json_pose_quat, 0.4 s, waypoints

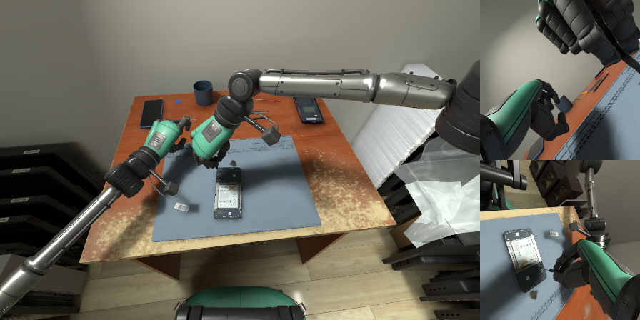R 457 64 842, 25 0 -97, -55 82 -14, 1, tips 13 35 124, 21 50 123, 4 52 123, -9 33 67, -19 34 62. L 574 161 824, 74 -24 -63, -53 37 -76, 11, tips 17 -29 106, 18 -65 108, 7 -44 74, -10 -40 66, -21 -39 60. Base. Head 0 44. Camera 148 0 1257, 60 0 -80, 0 -100 0
{"right": {"position": [0.457, 0.064, 0.842], "rotation": [0.119, -0.297, 0.947, -0.038], "gripper": 0.001, "thumb": [0.013, 0.035, 0.124], "index": [0.021, 0.050, 0.123], "middle": [0.004, 0.052, 0.123], "ring": [-0.009, 0.033, 0.067], "little": [-0.019, 0.034, 0.062]}, "left": {"position": [0.574, 0.161, 0.824], "rotation": [0.283, -0.460, 0.778, -0.322], "gripper": 0.011, "thumb": [0.017, -0.029, 0.106], "index": [0.018, -0.065, 0.108], "middle": [0.007, -0.044, 0.074], "ring": [-0.010, -0.040, 0.066], "little": [-0.021, -0.039, 0.060]}, "base": [0.000, 0.000, 0.000], "head": [0.003, 0.766]}

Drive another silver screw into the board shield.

{"right": {"position": [0.457, 0.065, 0.842], "rotation": [0.113, -0.180, 0.976, -0.052], "gripper": 0.000, "thumb": [0.012, 0.038, 0.124], "index": [0.021, 0.049, 0.123], "middle": [0.004, 0.050, 0.122], "ring": [-0.009, 0.032, 0.068], "little": [-0.019, 0.033, 0.063]}, "left": {"thumb": [0.017, -0.028, 0.106]}, "head": [0.004, 0.766]}
